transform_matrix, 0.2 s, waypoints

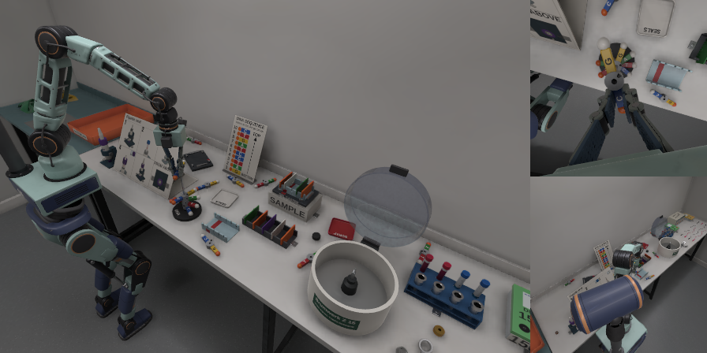R 269 -393 1055, 0 0 -100, 54 -84 0, 14. Base. Camera -270 -1189 1687, 66 47 -58, 59 -81 2
matrix: 0.842 0.540 -0.004 0.269 0.540 -0.842 -0.003 -0.393 -0.005 0.001 -1.000 1.055; gripper: 0.014
base: 0.000 0.000 0.000

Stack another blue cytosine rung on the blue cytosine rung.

matrix: 0.842 0.540 -0.004 0.270 0.540 -0.842 -0.004 -0.394 -0.005 0.001 -1.000 1.042; gripper: 0.007
